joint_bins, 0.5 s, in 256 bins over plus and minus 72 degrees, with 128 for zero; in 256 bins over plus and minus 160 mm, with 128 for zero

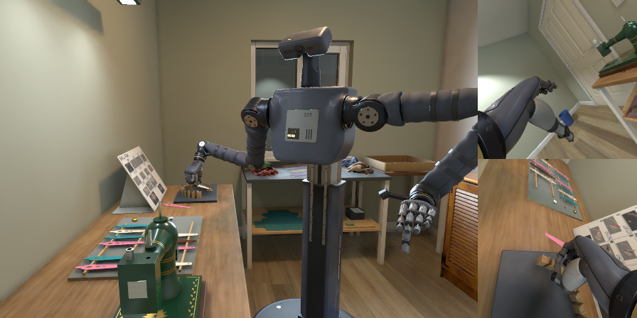R joints -38 20 89 88 77 -99 -80, 31 -628 73, -1 0 -100, 99 16 -1, 0, tips 18 39 106, 20 52 109, 7 43 75, -10 40 66, -22 39 59. L joints -13 98 -66 132 -77 -77 145, 337 379 153, 72 0 -70, -70 0 -72, 96, tips 15 12 123, 21 -106 124, 4 -106 125, -13 -107 122, -28 -104 102. Torso joints 710. Base. Camera 1125 480 459, -79 -60 -16, -60 80 -1

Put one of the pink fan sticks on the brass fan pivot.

130 127 126 131 128 128 130 35 128 118 128 126 140 127 128 128 128 128 128 128 128 128 128 128 128 128 128 128 128 128 255 128 128 128 128 128 128 128 128 128 128 128 128 128 128 128 128 128 128 128
